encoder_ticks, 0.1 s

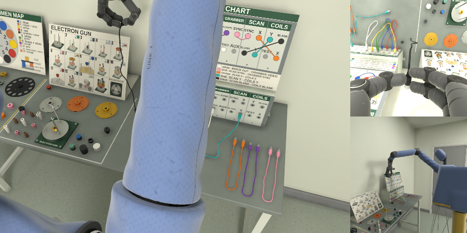R joints 132 0 -119 81 -71 35 76, 832 127 1311, 17 -6 -98, -2 100 -6, 4, tips 0 -16 159, 15 9 161, -15 13 161. Torso joints 753. Base. Camera 24 -310 1843, 63 19 -75, 29 -96 0
3546,2050,698,2968,1240,2444,2911,4,0,-16,159,15,9,161,-15,13,161,753,0,0,2048

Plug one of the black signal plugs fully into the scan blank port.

3582,2058,687,2989,1250,2473,2918,0,0,-11,157,15,6,158,-15,8,159,751,0,0,2048
